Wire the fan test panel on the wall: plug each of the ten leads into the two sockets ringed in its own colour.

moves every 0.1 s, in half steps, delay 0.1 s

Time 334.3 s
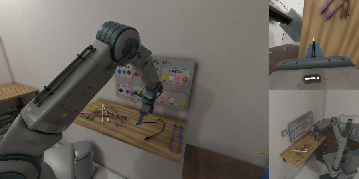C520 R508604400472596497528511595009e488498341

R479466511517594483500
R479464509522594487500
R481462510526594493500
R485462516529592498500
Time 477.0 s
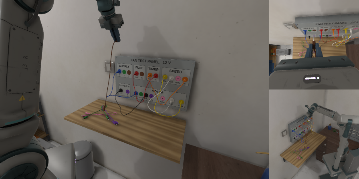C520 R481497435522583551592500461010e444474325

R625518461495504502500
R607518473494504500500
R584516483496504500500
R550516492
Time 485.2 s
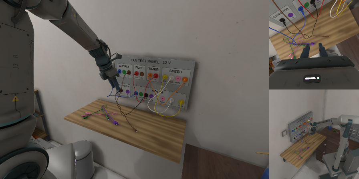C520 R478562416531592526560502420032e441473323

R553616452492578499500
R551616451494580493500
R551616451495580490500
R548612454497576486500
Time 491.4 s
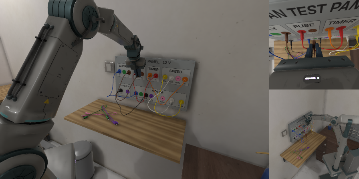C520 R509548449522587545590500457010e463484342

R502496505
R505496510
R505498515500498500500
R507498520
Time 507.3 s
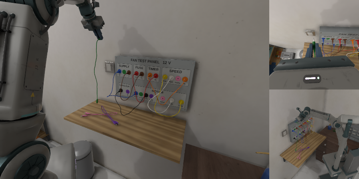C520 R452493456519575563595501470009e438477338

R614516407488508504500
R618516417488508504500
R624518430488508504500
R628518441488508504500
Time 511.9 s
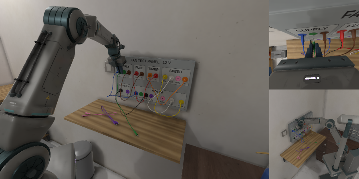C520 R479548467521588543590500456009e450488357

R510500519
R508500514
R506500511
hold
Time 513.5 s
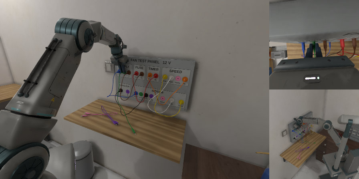C520 R482548473520589541590500456009e452494364

R511502521
R508502514
R504502506
R502502501
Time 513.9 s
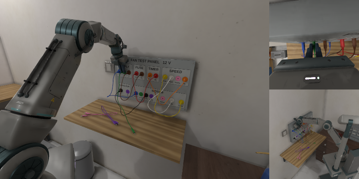C520 R482547473520589541590500456009e452495364

R501502496
R500502496
hold
hold
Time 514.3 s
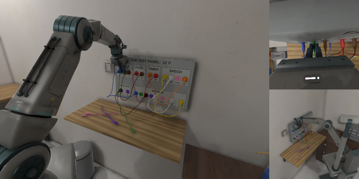C520 R482548473520588543590500457009e452492362

R500500496497500501517
hold
hold
R500500500
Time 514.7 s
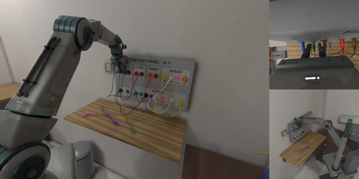C520 R482548473520588543590500457026e452493362

R498498495
R494492487
R482484463
R469478432
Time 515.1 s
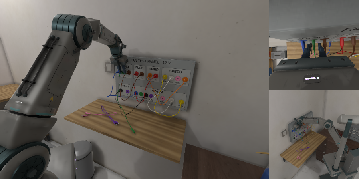C520 R481547471520588542590500457026e452492361

R453478405
R447484389
R445494382500502500500
R448502379497506501500
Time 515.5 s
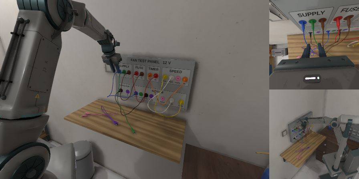C520 R471543451520588543590500456026e445480344

R460518382494518504500
R483542388491536507500
R512570404486556509506
R539592421484570509500
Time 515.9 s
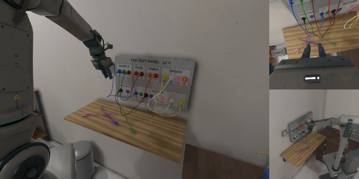C520 R465549427525590536581501441027e437473324

R555606436485578505500
R562612440487582501500
R562610440491582496500
R562610440493580491500
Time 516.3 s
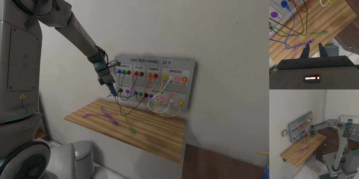C520 R476571413535593510537496407032e439474330

R560610440494580487500
R557608441496580481500
R557604443496578477500
R551600445498574473500
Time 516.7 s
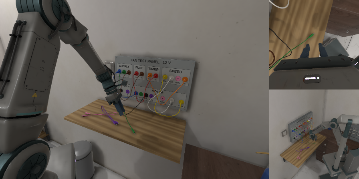C520 R488593401543589484480492402032e442481346

R547586462500564472500
R541568488501550477500
R536546518500532483500
R533530543501516492500
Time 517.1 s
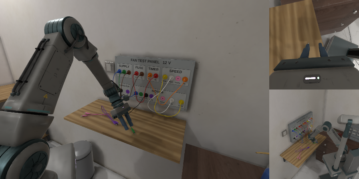C520 R498610395547580464441498419032e443493366

R525516546
R514508529
R506502511
hold
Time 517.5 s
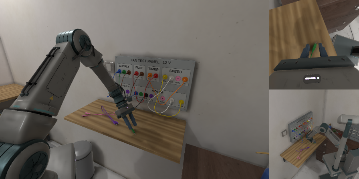C520 R502613402548579462438500422032e445501373

hold
R500500500
hold
R499502502503502503500
R499504502507504509500
R499512502511504515500
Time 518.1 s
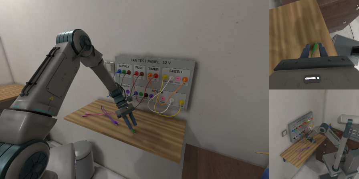C520 R502613403547580462438500422032e446501373

R499522504516506519500
R499528504513506516500
R499530502507502509500
R500526500
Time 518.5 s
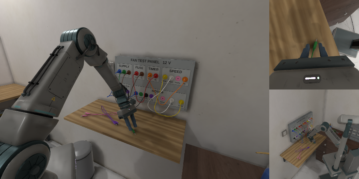C520 R502617403536588469435500424032e452500371

R500516500
R501508498
hold
R500502500500500500468
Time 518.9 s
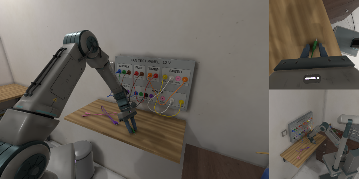C520 R502621403535589470435500424032e452502372

hold
hold
hold
hold
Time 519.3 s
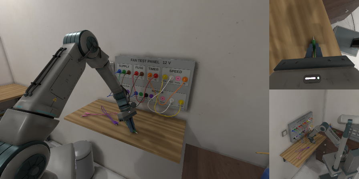C520 R502621404535589469435500424009e452502372

hold
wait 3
R501492498
R500482496
R492466477
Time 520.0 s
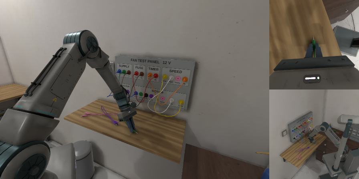C520 R502620403535589470435500424009e452502372

R481458460500498500500
R476460452501488503500
R477468459503474508500
R487470490506452513500
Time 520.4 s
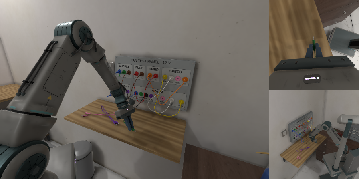C520 R499613397536589471437500422009e449494365

R496466522508430514500
R501462541508416512500
R501458548510412508500
R498454549512410502500
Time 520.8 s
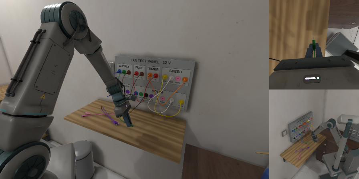C520 R497606399536593492478500402009e450486352

R496452550512410496500
R496452550513410488500
R496454548515412484500
R495456545515414478500
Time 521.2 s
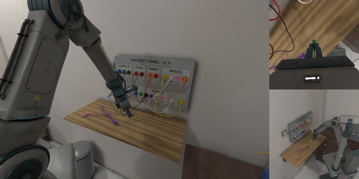C520 R496597409533592522541507409009e452480341

R498458549515420473500
R508466563512434475500
R525476580510454480500
R538490594506474490500
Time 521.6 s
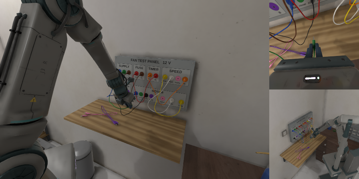C520 R496588420528583548584503446009e456479334

R545498599
R546500597
R541500587
R529500558
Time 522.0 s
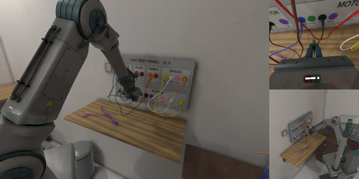C520 R505587440525581553590500457009e469487343

R514498529
hold
hold
hold
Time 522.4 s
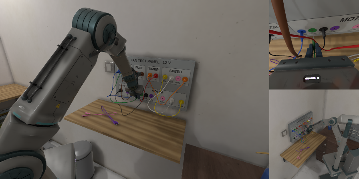C520 R509587448526581553590500456009e473491347

hold
R500500500
hold
hold
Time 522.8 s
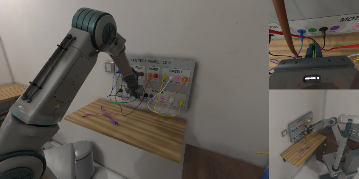C520 R509587448526581553590500456009e473491347

R501498503
R502498505
R505496510497498501500
R505496515
R508496518497500501500
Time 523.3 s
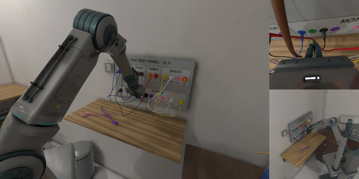C520 R509587450525581553590500457009e474492348

R508500518
R508500518
R508500514
R505500510e512510502
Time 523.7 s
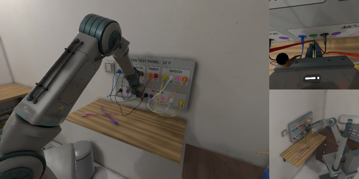C520 R511586453525582552590500457009e477495350

R503498508
R504498506
hold
hold
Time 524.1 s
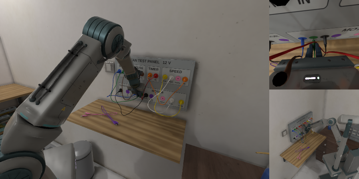C520 R512586455525582551590500457009e478496350

hold
R503500508
R506500513
R509500521
R510500523
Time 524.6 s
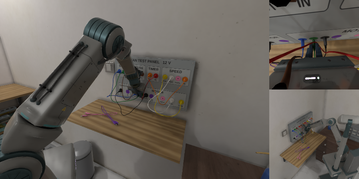C520 R512586456525582551590500457009e479497351

R513500527
R511500526
hold
R510500519
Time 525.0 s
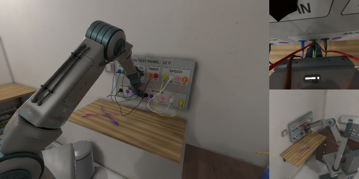C520 R513586457524583550590500457009e480499352

R506500511
R503500503
R500500500
R498498495
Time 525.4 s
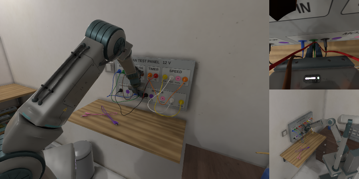C520 R513586457525582551590500457009e479498352

hold
R498498495
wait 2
R498498493500500500517
hold
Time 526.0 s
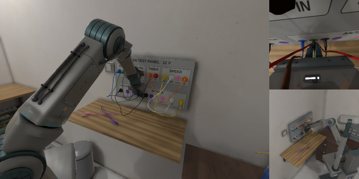C520 R513586457525582552590500457009e479497351

hold
R499500502
R496498499
R492492486
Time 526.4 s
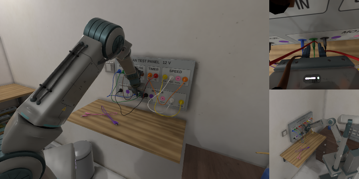C520 R512586456525582552590500457026e479497351

R482484463
R469480432
R455480405
R449484388
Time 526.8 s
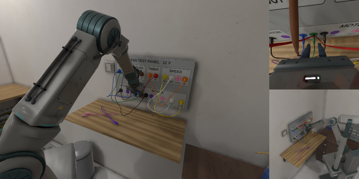C520 R509584449525582552590500457026e475491345

R444494384499502502500
R442502383497506503500
R440512389493522508500
R437524403488544515500
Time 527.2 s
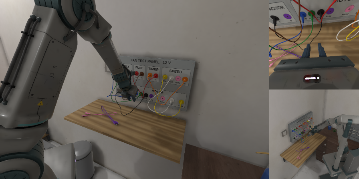C520 R497582425525582551589500455026e461479331

R440536427485562518500
R451542455485572518500e469502531
R458546475484580513500
R458550481486586509500
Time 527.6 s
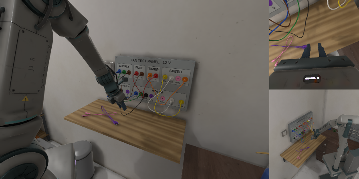C520 R485588410532589533565504424026e448475330

R451552483486588503500
R450550480488590498500
R451550483490592492500
R453550488491592484500
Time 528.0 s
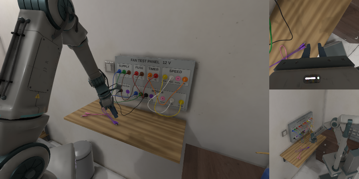C520 R476598406541591501508497400026e446481346

R460548504492588477500
R480544535493578474500
R501538565495564474500e495590601
R520530581498542482500
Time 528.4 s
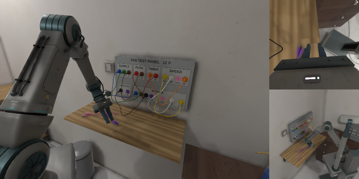C520 R469608407544584469448496415026e441494366

R529522576499522491500
R525514553
R516508532
hold
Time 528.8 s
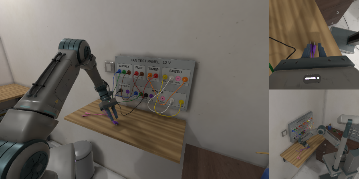C520 R473613422544580458431500427026e443509380

hold
hold
R513500494500502500494
R526500489
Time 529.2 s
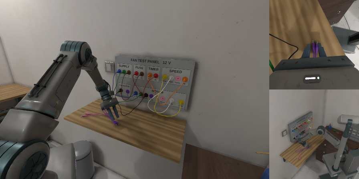C520 R474613424544580459432500427026e443510381

R537504482500504500500
R537508482500504500500
R524518488
R510524495
